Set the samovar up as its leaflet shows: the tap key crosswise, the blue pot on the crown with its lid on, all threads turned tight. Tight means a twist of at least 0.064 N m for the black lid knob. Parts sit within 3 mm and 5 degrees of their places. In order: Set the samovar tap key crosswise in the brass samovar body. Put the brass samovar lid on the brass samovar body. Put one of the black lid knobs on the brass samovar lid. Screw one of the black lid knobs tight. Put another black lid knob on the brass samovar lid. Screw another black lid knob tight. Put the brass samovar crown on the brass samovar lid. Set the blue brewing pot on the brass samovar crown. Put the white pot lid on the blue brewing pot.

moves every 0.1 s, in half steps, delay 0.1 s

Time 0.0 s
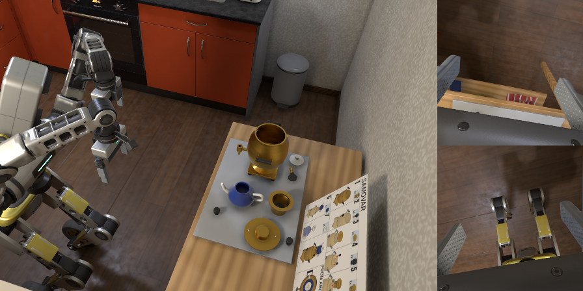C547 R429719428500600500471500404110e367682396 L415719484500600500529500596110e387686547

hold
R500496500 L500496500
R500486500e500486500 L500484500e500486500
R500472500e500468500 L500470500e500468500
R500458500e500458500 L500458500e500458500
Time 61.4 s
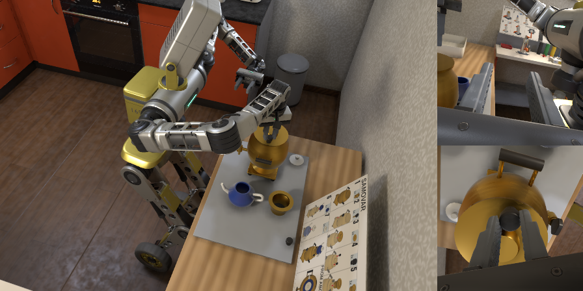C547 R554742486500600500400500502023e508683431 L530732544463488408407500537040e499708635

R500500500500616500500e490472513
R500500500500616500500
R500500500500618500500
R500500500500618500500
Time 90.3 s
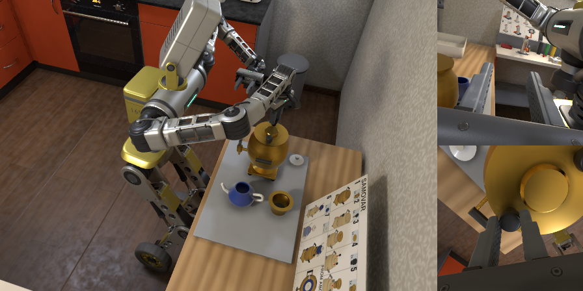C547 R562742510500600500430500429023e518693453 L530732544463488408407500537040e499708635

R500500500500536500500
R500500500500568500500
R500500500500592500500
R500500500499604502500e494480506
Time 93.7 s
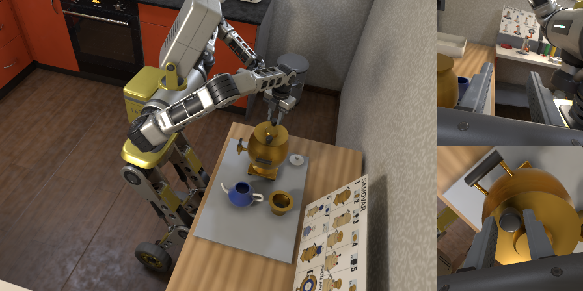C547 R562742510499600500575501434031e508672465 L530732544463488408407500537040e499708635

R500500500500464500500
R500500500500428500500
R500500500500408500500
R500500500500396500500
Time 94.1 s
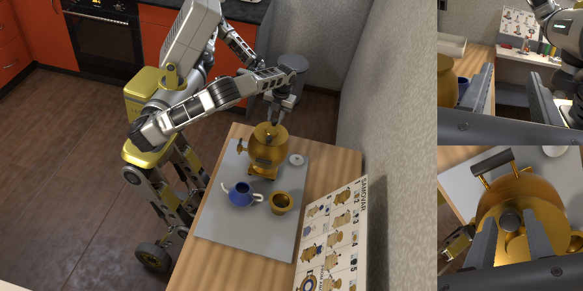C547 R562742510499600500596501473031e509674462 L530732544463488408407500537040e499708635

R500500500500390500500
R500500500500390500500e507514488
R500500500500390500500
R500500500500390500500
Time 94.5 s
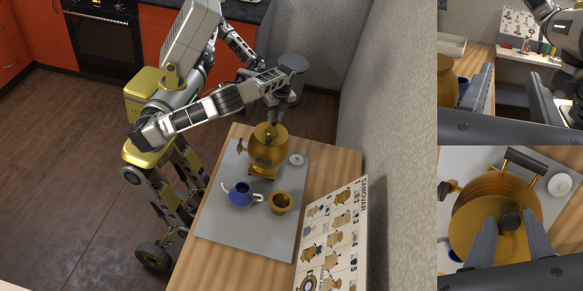C547 R562742510499600500585501553031e511678459 L530732544463488408407500537040e499708635

R500500500500390500500
R500500500500388500500
R500500500501388498500
R500500500500390500500
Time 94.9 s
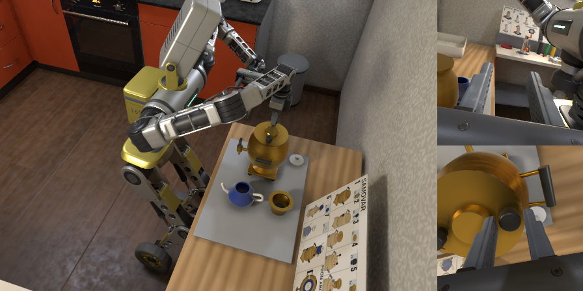C547 R562742510500600500517500599031e514682456 L530732544463488408407500537040e499708635

R500500500500390500500
R502500501500390500500
R500500500500390500500
R500500500500390500500
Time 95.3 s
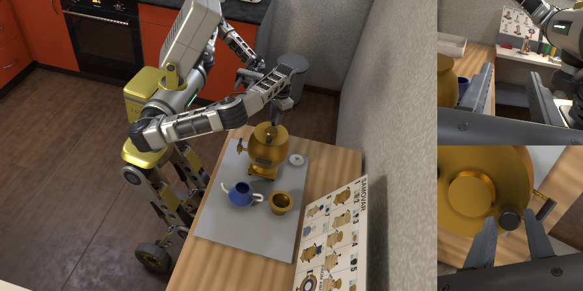C547 R562742510500600500439500579031e516686454 L530732544463488408407500537040e499708635

R500502500500390500500e505510496
R500502500500390500500
R500500500500388500500
R500500500500388500500
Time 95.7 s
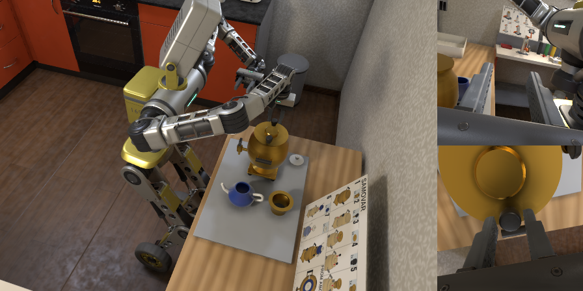C547 R562742510500600500400500507031e517689453 L530732544463488408407500537040e499708635

R500500500500390500500
R500500500500394500500
R500500500500418500500
R500500500500448500500
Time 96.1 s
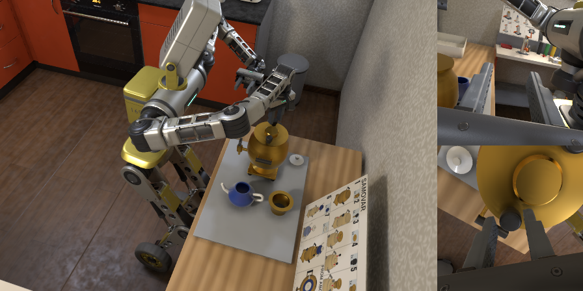C547 R562742510500600500422500437031e518692452 L530732544463488408407500537040e499708635

R500500500500474500500
R500500500499492502487
hold
hold
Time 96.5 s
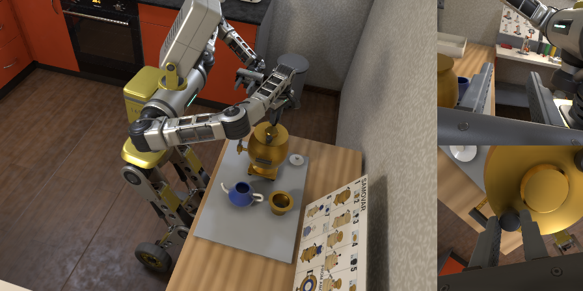C547 R562742510500600500430500429023e518692453 L530732544463488408407500537040e499708635

hold
R500500500500506500494
R500500500500534500500
R500500500500568500500
R500500500500592500500
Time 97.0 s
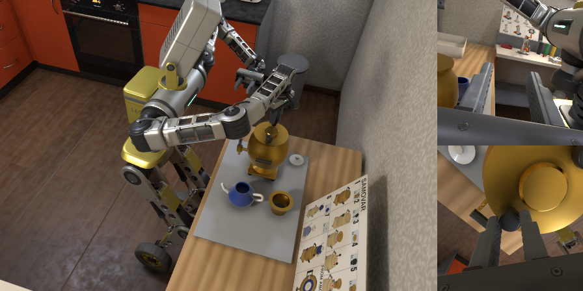C547 R562742510500600500418500443023e518692453 L530732544463488408407500537040e499708635

R500500500500604500500
R500500500500610500500e494480506
R500500500500610500500
R500500500500610500500
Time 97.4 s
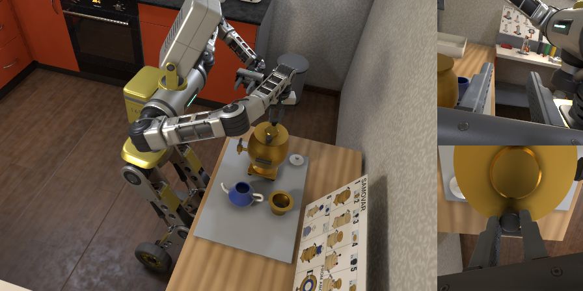C547 R562742510500600500402500518023e516688453 L530732544463488408407500537040e499708635

R500500500500610500500
R500500500500612500500
R500500500500612500500
R500500500500610500500
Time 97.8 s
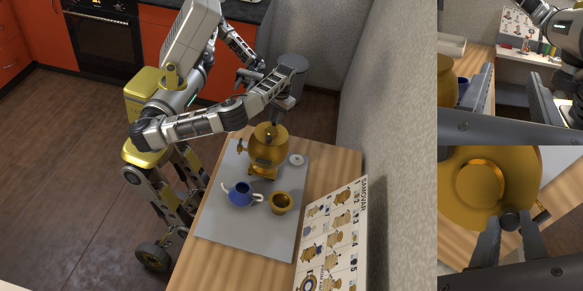C547 R562742510500600500447500585023e515685454 L530732544463488408407500537040e499708635

R500500500500610500500
R500502500500610500500e490478513
R500502500500610500500
R500502500500612500500
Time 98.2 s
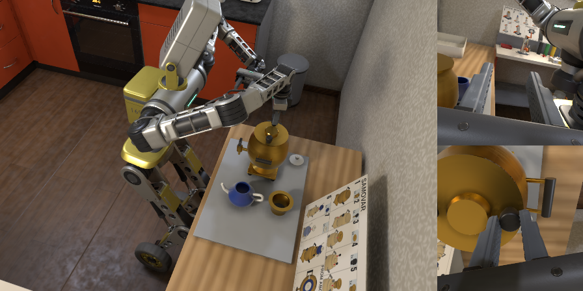C547 R562742510500600500527500596023e513681457 L530732544463488408407500537040e499708635

R500502500500612500500
R500502500500610500500
R500502500500610500500
R500502500500610500500
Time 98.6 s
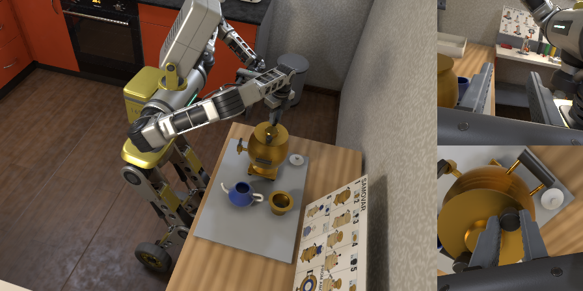C547 R562742510500600500590500544023e511677459 L530732544463488408407500537040e499708635

R500502500500610500500
R500502500500610500500
R498502499500606500500
R498502499500582500500
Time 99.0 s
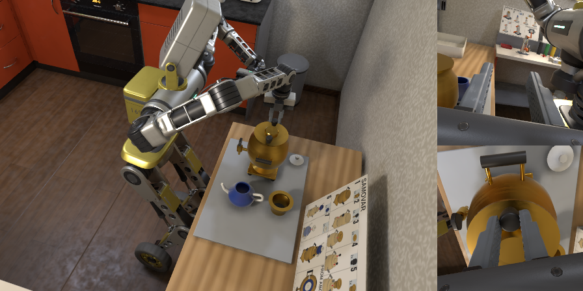C547 R562742510500600500593500463023e509673463 L530732544463488408407500537040e499708635

R500502500500554500510e488486519
R500502500500526500508
R500500500500508500500
hold
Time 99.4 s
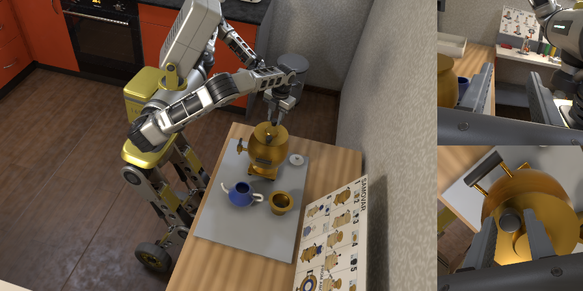C547 R562742510500600500575500434031e507671465 L530732544463488408407500537040e499708635

hold
hold
R500498500500464500500
R500498500500428500500
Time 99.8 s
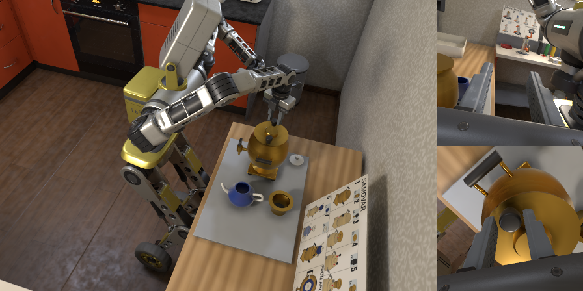C547 R562742510500600500581500442031e507672465 L530732544463488408407500537040e499708635

R500500500500406500500
R500500500500396500500
R500500500500390500500
R500500500500390500500
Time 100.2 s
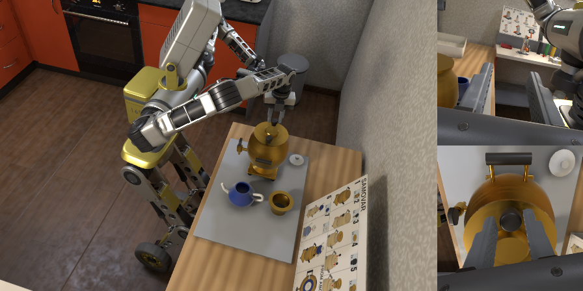C547 R562742510500600500599500514031e510676460 L530732544463488408407500537040e499708635

R500500500500390500500
R500500500500390500500
R500500500500390500500
R500500500500390500500
